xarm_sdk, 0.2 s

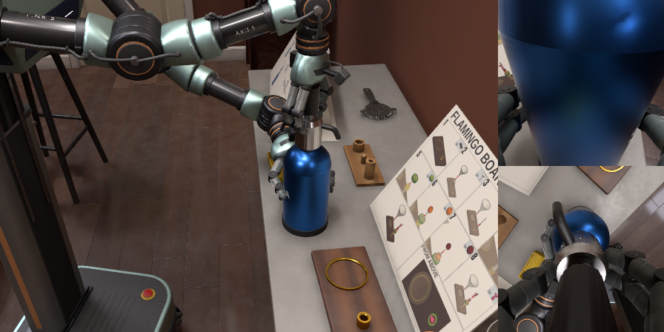R 672 -62 269, 0 -1 -100, -52 -86 0, 44, tips 0 -32 145, 12 31 146, -12 29 146. L 674 -60 93, 45 -86 -26, -89 -46 0, 92, tips 0 57 146, 12 -52 147, -12 -53 147. Base. Camera 747 -962 815, -17 79 -59, 98 19 -3
right.set_servo_cartesian([672.4, -62.2, 268.7, 179.7, -0.2, -31.2])
right.set_gripper_position(299)
right.move_thumb(0.0, -31.7, 145.1)
right.move_index(11.5, 30.5, 146.3)
right.move_middle(-11.5, 29.1, 146.0)
left.set_servo_cartesian([673.6, -60.2, 93.3, 179.9, -75.1, -62.3])
left.set_gripper_position(620)
left.move_thumb(0.0, 56.5, 145.6)
left.move_index(11.5, -52.4, 146.8)
left.move_middle(-11.5, -52.8, 146.8)
base.move(0.0, 0.0, 0.0)

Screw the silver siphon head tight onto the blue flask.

right.set_servo_cartesian([672.0, -62.8, 268.5, 179.7, -0.2, -59.2])
right.set_gripper_position(213)
right.move_thumb(0.0, -32.7, 145.1)
right.move_index(11.5, 31.5, 146.3)
right.move_middle(-11.5, 30.2, 146.0)
left.set_servo_cartesian([673.8, -59.8, 94.3, 179.9, -75.2, -62.2])
left.set_gripper_position(522)
left.move_thumb(0.0, 27.3, 143.9)
left.move_index(11.5, -30.1, 146.0)
left.move_middle(-11.5, -31.0, 146.0)
base.move(0.0, -0.2, 0.0)
